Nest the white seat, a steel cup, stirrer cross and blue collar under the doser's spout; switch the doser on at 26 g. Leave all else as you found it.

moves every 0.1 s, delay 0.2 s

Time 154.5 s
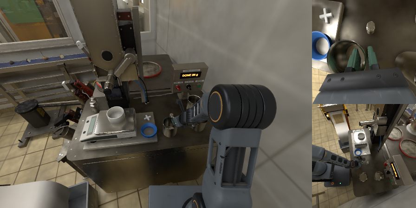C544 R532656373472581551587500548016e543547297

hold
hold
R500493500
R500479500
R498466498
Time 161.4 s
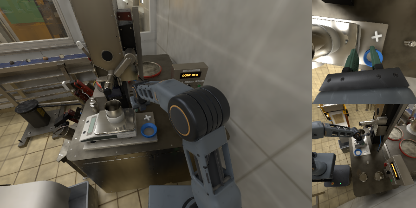C544 R481637383485593532590500543032e521552299

R510539526497497499500
R507526518498498499500
R503512509500499500500
R501504503
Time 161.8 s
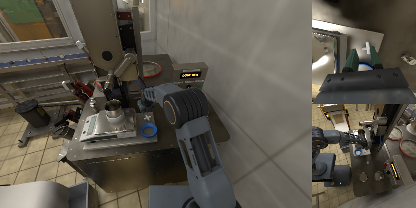C544 R486654394485595527588500548032e520563312

hold
hold
R500510502500501500500
R500520503500502500497
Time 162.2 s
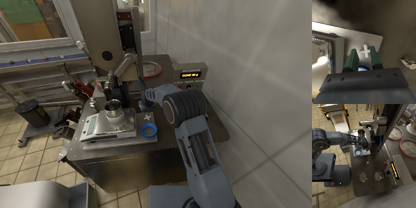C544 R486655395485595527588500548032e520564313

R500524504500502500500
R499520505
R498518505
R497516505
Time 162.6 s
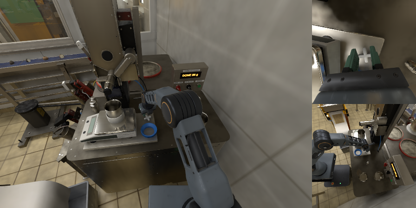C544 R486663396486595527589500546032e518569316

R498510503
hold
hold
hold
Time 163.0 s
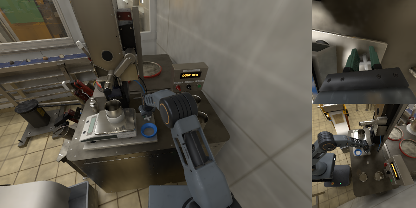C544 R485668397486595527589500546029e517572319

R500500500500500500497
hold
hold
R500500500500500500474
hold
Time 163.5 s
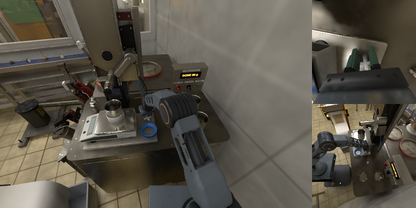C544 R485668397486595527589500546026e517572318

hold
hold
R500493500
R500480499
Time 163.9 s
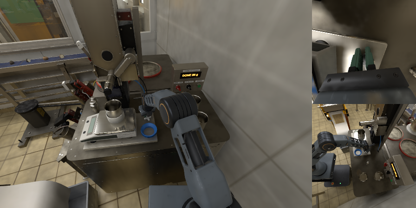C544 R485668397486595527589500546011e517572318

R496466496500497503500
R489456490500491508500
R483452486501487512500
R479450483503485515500
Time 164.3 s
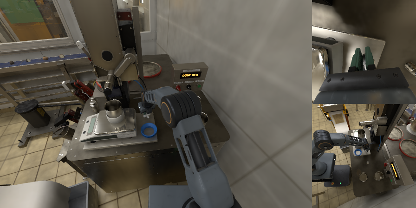C544 R483656395479594527586505551011e519565314

R476452481506485516500
R475455480510486517500
R475459480513487517500
R475460480515488517500
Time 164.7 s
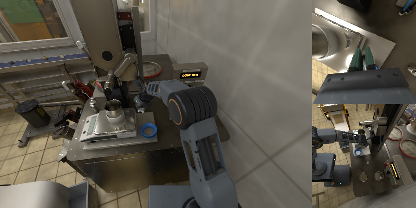C544 R474636388454584528571516568011e523554304

R475460480515488517500
R476460479515488517500
R475464479516490516500
R476472480518494515500
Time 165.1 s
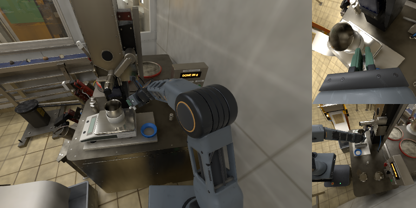C544 R463619380431564534554515583011e526547294

R479481483518498512500
R485489488515500508500
R492494493509501504500
R497498497504501502500
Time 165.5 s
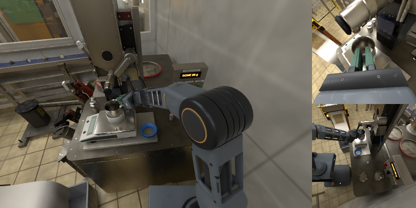C544 R454610372420542543548503588011e527544287

hold
hold
hold
R494500503499500499500
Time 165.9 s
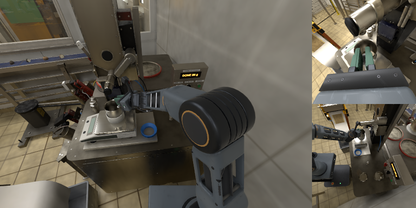C544 R453610372419539545549500587011e526544286

R488501506499500498500
R484502507499500497500
R485503506499500498500
R487502506500500500500
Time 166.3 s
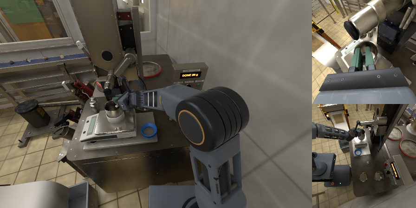C544 R449611374421542544549500587011e524545288

R489504506501500502500
R490504505503500506500
R491505504505500509500
R493508504504500507500
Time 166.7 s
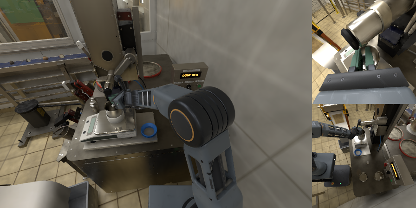C544 R444612376419538545549500587011e521548292

R494512504502500503500
R495514503
R496514502499500498500
R496515502497500494500
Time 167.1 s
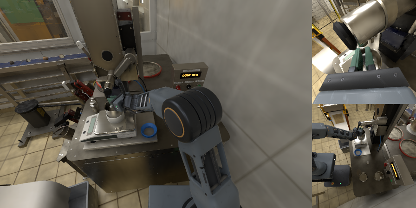C544 R441617378417531546548500588011e518551296

R496515502495500491500
R497514501494500490500
R499511501495500492500
R500505500498500496500
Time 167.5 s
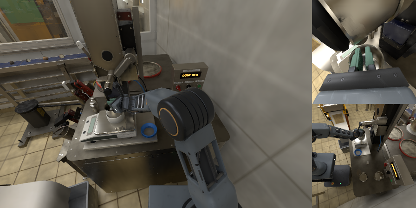C544 R439623378421543543548500588011e516553298

hold
hold
hold
R500500500500500500510
R500500500500500500506
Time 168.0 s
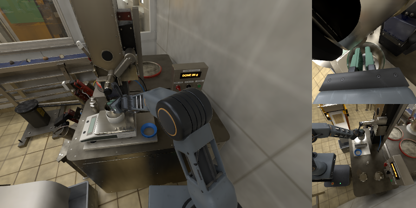C544 R439624378423547543548500587011e516553298

hold
hold
hold
hold
R510493495
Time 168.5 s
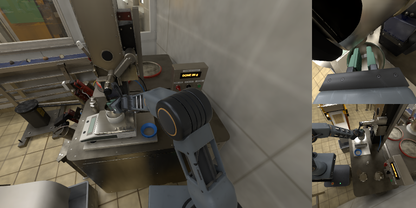C544 R439624379423547543548500587017e516553298

R521486490
R528480485
R531482483500500499504
R536491478499501497500
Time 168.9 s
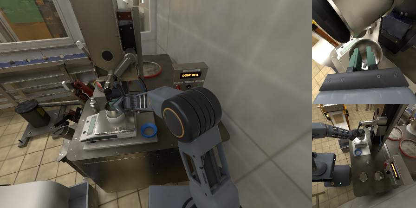C544 R446619375423547543548500587017e521548293

R542501473498501496510
R548513472497501495500
R551522478496502494516
R552533491495502493500
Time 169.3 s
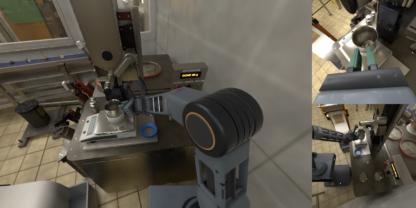C544 R463619364425551543550500587023e530542282

R550541503496502493506
R547545511496502493500
R546546514496502493506
R546545514496502493500
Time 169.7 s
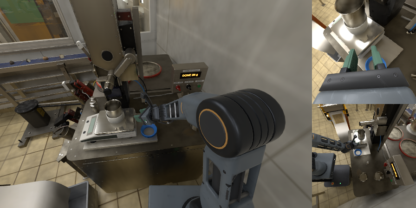C544 R484634363432560541552500585038e534542286

R543543514496502493500
R534533511497502495500
R524523507498501496500
R512512503
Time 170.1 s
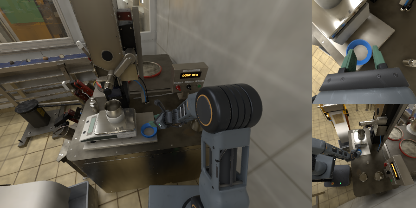C544 R502651368438568539554501584044e537548298

R504504501500500499503
hold
hold
hold
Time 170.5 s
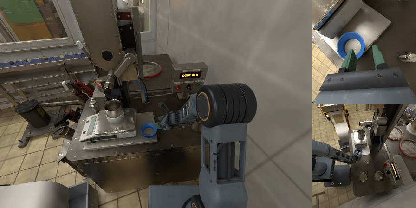C544 R505654369439569539554500584044e538550301

hold
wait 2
R492509503
R484517506500501500495
R480521508
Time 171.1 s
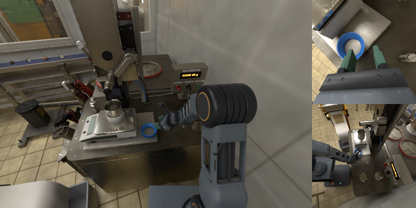C544 R504654369439569539554500584047e538550302

R482519508500500500491
R485517508
R487515508
R492508505
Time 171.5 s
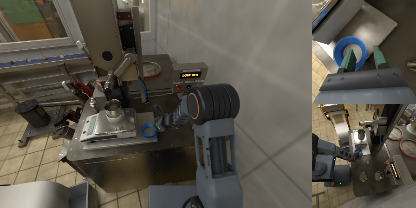C544 R497663372440570539554500584045e533557309

hold
R501500500
hold
hold
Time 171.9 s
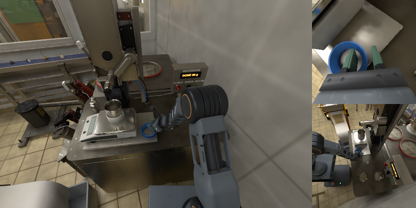C544 R494666374440569539554500584038e532558311

hold
R500500500500500500462
hold
hold
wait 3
